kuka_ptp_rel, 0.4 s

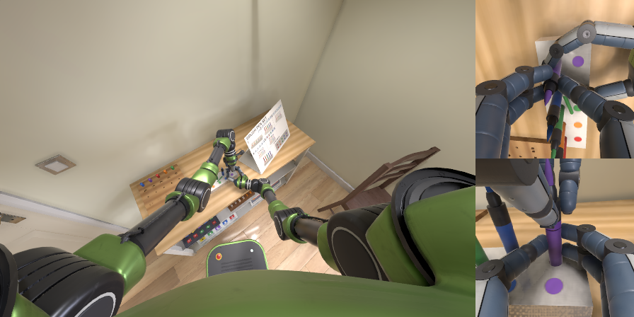R joints -2 10 42 99 -72 -35, 587 -34 65, 85 52 -10, 52 -85 0, 8, tips 0 -13 145, 12 11 145, -12 12 145. L joints -25 37 47 20 -108 45, 585 -35 109, 14 7 -99, -95 -29 -15, 4, tips 0 11 144, 12 -11 146, -12 -11 146. Torso joints 747. Base. Camera 104 -12 939, 53 -8 -84, -15 -99 0

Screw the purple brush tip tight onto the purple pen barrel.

R: PTP_REL {A1 0.00, A2 -0.04, A3 0.07, A4 -0.01, A5 0.01, A6 0.03}
R: GRIP(0.0)
L: PTP_REL {A1 0.78, A2 -1.71, A3 3.22, A4 4.83, A5 3.84, A6 12.09}
L: GRIP(14.3)
L: SET_thumb({thumb_x 0.0, thumb_y 8.1, thumb_z 1.4})
L: SET_index({index_x 0.0, index_y -7.6, index_z 1.3})
L: SET_middle({middle_x 0.0, middle_y -8.3, middle_z 1.2})
